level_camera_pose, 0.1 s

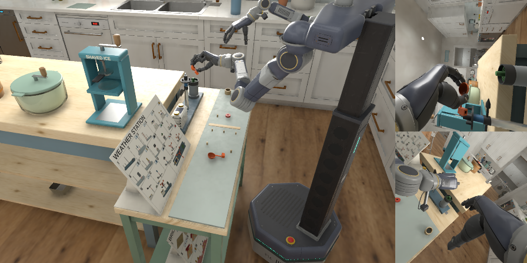R 198 587 1579, -17 98 -3, -97 -17 -19, 96, tips 15 -12 123, 21 106 124, 4 106 125, -13 107 122, -28 104 102. L -30 671 1450, -87 45 -20, 42 47 -78, 28, tips 15 -26 124, 24 -69 125, 6 -69 125, -10 -42 56, -22 -41 51. Base. Camera 1705, -1 61 80, 100 2 0
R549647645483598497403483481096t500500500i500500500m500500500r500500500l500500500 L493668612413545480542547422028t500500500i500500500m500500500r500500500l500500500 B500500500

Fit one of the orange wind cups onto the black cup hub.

L484663615408530475537550422013t502482495i499510497m500508497l501501501
